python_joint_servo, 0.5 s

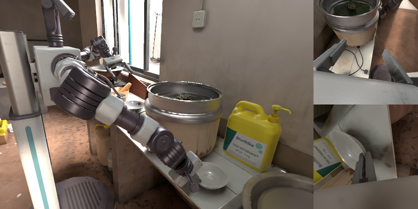R joints 70 101 -108 91 -15 3 0, 388 -657 25, 61 -8 -79, -78 10 -62, 3. L joints 92 42 -60 143 -55 -1 -73, 372 -35 334, 16 -83 -53, -98 -7 -20, 104. Torso joints 614. Camera -51 -979 516, 55 76 -34, 82 -57 4
right.servo_j([1.223, 1.756, -1.878, 1.594, -0.254, 0.057, 0.005])
right.gripper.move(0.003)
left.servo_j([1.600, 0.731, -1.047, 2.500, -0.967, -0.019, -1.268])
left.gripper.move(0.104)
torso.move(0.614)

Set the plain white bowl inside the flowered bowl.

right.servo_j([1.234, 1.804, -1.793, 1.642, -0.349, 0.052, -0.005])
right.gripper.move(0.000)
left.servo_j([1.600, 0.733, -1.046, 2.502, -0.966, -0.019, -1.267])
